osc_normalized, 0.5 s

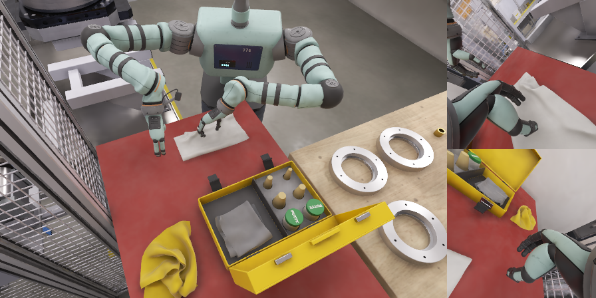R 544 -233 113, 0 0 -100, 99 14 0, 34, tips 13 16 105, 18 63 105, 3 63 105. L 403 -90 37, 0 0 -100, -47 88 0, 44, tips 13 -11 104, 18 -68 105, 3 -68 105. Base. Camera 1039 -32 792, -59 0 -81, -5 100 3

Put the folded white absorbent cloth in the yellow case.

[0.000, 0.000, 0.000, 0.000, 0.000, 0.000, 0.15, 0.000, 0.000, 0.000, 0.000, 0.000, 0.000, 0.000, 0.000, 0.000, 0.002, -0.001, -0.049, 0.000, 0.000, 0.000, -0.09, 0.000, 0.000, 0.000, 0.000, 0.000, 0.000, 0.000, 0.000, 0.000, 0.000, 0.000, 0.000]
